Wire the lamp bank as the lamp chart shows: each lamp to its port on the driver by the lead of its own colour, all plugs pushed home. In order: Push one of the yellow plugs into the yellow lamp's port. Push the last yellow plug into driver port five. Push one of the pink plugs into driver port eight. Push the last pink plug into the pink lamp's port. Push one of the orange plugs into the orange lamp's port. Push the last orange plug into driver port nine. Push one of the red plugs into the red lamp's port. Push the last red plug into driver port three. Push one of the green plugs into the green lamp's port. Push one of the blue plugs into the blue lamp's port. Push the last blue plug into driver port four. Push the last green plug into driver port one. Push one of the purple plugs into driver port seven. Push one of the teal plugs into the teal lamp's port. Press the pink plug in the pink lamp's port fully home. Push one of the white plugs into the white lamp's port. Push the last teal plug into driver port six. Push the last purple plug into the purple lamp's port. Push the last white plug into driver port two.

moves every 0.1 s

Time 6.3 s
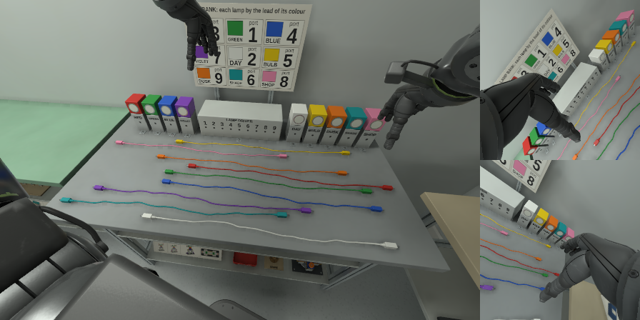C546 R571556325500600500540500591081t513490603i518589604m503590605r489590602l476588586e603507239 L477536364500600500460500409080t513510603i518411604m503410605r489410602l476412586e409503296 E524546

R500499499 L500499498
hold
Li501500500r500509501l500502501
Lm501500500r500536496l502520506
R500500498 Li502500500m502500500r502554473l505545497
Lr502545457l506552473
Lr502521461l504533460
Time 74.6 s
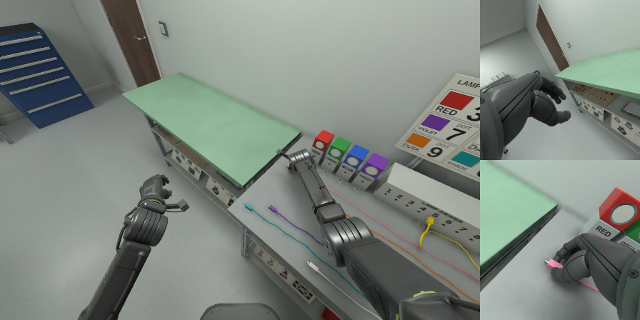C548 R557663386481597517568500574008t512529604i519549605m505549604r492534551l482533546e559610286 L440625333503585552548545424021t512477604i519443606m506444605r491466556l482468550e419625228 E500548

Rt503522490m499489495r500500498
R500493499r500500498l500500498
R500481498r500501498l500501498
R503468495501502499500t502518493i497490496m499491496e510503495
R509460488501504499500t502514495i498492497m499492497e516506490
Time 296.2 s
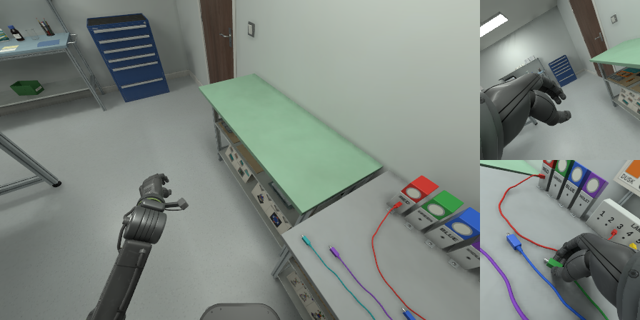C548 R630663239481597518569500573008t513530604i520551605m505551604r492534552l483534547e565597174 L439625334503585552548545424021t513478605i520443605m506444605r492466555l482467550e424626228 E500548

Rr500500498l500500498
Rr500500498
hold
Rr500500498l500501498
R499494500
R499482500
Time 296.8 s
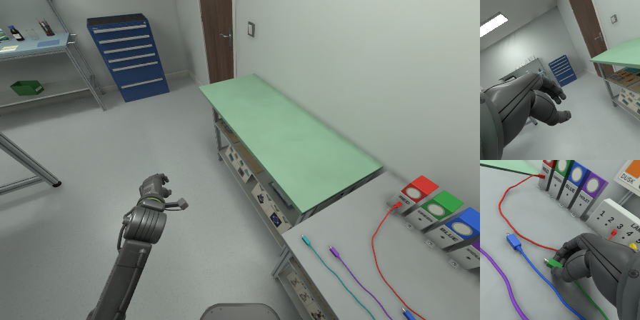C548 R629663239481597517569500573008t513530604i520551605m505551604r492534549l482534544e565596174 L439625334503585552548545424021t513478605i520443605m506444605r492466555l482467550e424626228 E500548

R503470502500502499500r500501499l500501499
R508461506501505498500e498496497
R517463512502510497500e499508505
R527473519503515496500t502517493m500492497r499501499e503519514
R535484524503519496500t502519492i498490496m500491496e509526522
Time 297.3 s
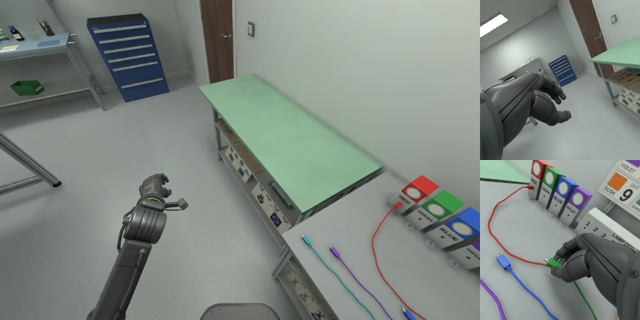C548 R634650242486597520575497566008t513530604i520551605m505551604r492535548l482535543e565596174 L439625334503585552548545424021t513478605i520443605m506444605r492466555l482467550e424626228 E500548

R539492527503522495500t503522491i498489496m499490496e513529527
R538496528503524494500t503523490m499489495e512529530
R535498527503524494500
R529498525503524494500t503522490r500501500
R522498522503524494500
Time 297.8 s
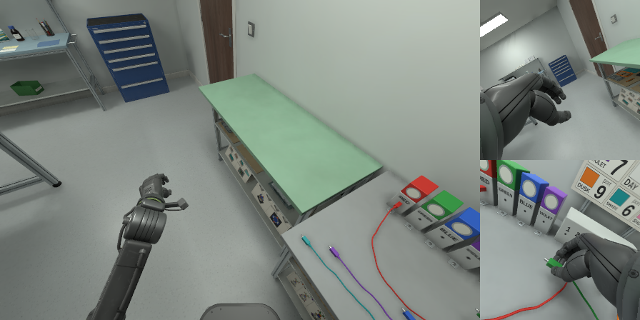C548 R650648253499596527592490539007t513530604i519551605m506551604r491536547l482535543e569608186 L439625334503585552548545424021t513478605i520443605m506444605r492466555l482467550e424626228 E500548

R515499520502525494500
R507499517501525495500
R500500515501525496500
R495500513500524497500
R491500513500524497500
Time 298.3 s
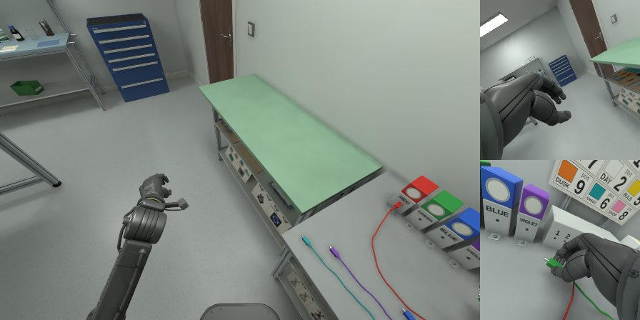C548 R654647260515595527598483505007t513531604i520551605m506551604r491536547l482535543e563622204 L439625334503585552548545424021t513478605i520443605m506444605r492466555l482467550e424626227 E500548

R489500515500525498500
R487500518500525499500
R487500522500525500500e484514552
R487501526500524501500e490510550
R486501529500524502500e495507548
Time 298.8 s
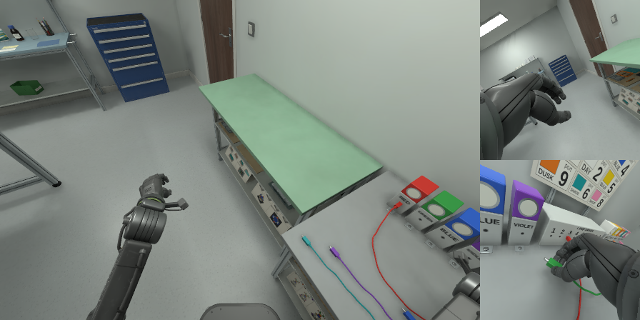C548 R650647267524595520594482471007t513531604i520551605m506551604r491536547l482535543e555629224 L439625334503585552548544424021t513478605i520443605m506444605r492466555l482467550e424626227 E500548

R486500533501524503500e498504549
R486500536501524503500
R486499539502524503500e492496566
R485500543503524504500e485489579
R484500547504524505500e481480586
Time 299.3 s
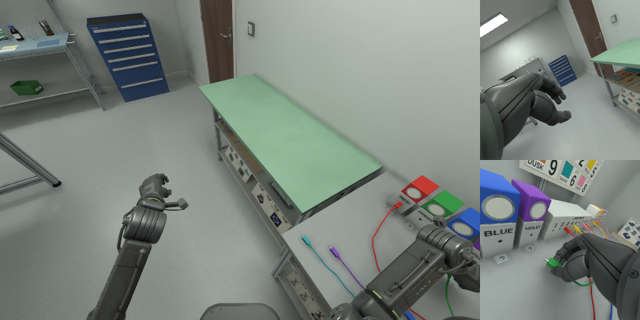C548 R644648281526596514579487440007t513531604i520551605m506551604r491536547l482535543e552629248 L439625334503585552548545424021t513478605i520443605m506444605r492466555l482467550e424626227 E500548

R483500551504524505500e482472586
R483501553504523505500e486465581
R484501553505522505500e491459574
R485500549505519504500e495459562
R488499540504515504500e498465547
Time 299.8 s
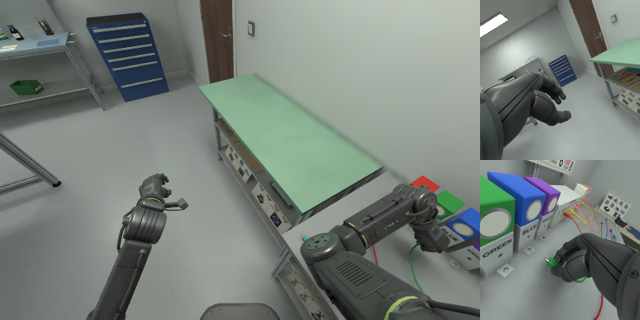C548 R638649302524596512556497417007t513531604i520551605m506551604r491536547l482535543e547615280 L439625334503585552548544424021t513478605i520443605m506444605r492466555l482467550e424626227 E500548

R491499527503510503500e500475531
R495499514t501515494i499492497m499492496
Rt501514495
R499499501500501500500
Rm499492497
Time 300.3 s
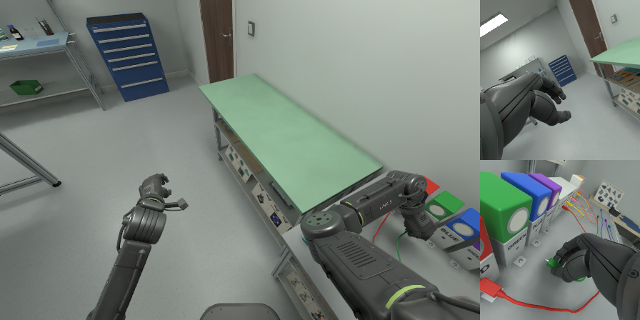C548 R636648309522597512548500412008t513530604i520550605m505550604r491536547l482535543e547609288 L439625333503585552548544424021t513478605i520443605m506444605r492466555l482467550e424626227 E500548

hold
hold
hold
hold
R500500497
hold
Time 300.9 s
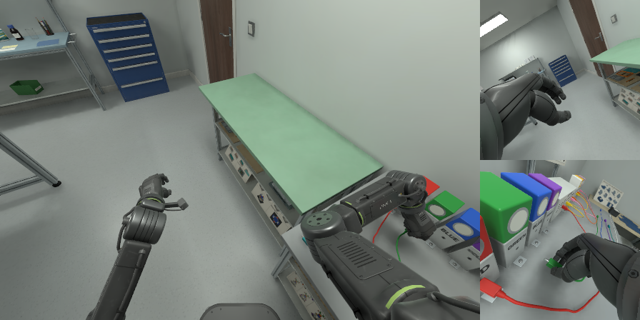C548 R636648309523597512548500412008t513529604i520550605m505550605r491536547l482535543e547609288 L439625333503585552548544424021t513478605i520443605m506444605r492466555l482467550e424626227 E500548

hold
hold
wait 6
R508503503501497499500e509503496
R516508507501495498500e518507492
R524510510502493498500e526508491
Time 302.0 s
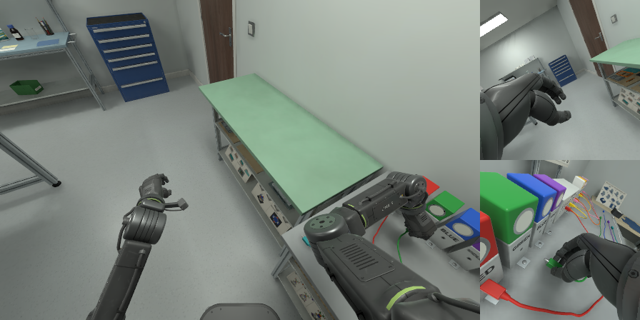C548 R639650310523596513551499414008t513529604i520550605m505550605r491536547l482535543e550610287 L439625334503585552548544424021t513478605i520443605m506444605r492466555l482467550e424626227 E500548

R526510511502494499500t501518493i499492497m500492496e526502497
R524506511502495499500t502521491i499491496m500491495e522495504
R519502510t502523490i498489496m500489494e517491508
R514500507e512490509
R509499505e508491508
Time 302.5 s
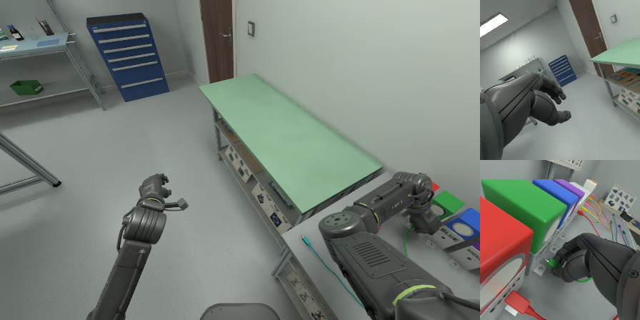C548 R647653314523596516555500417007t512530604i519550605m506550604r491536547l482535543e558609287 L439625333503585552548544424021t513478605i520443605m506444605r492466555l482467550e424626227 E500548

R507499503t501516494i499493498m499493497e506492508
R505499502e504493507
R504499502t502516494e503493507
R503499502e502493506
R502499502t502517494i499492497m499492496e502494505
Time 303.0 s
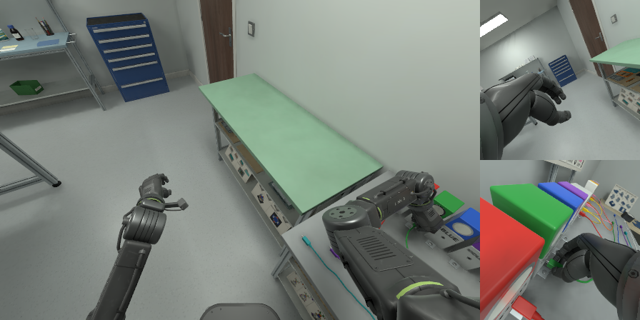C548 R649652316523596516555500417008t512530604i519551605m506550604r491536547l482535543e560606291 L439625334503585552548544424021t513478605i520443605m506444605r492466555l482467550e424626227 E500548

Rt503519492i499491496m499491495
Rt504521491i499489496m499490495
Rt504522490m499489495
Ri498489496
hold
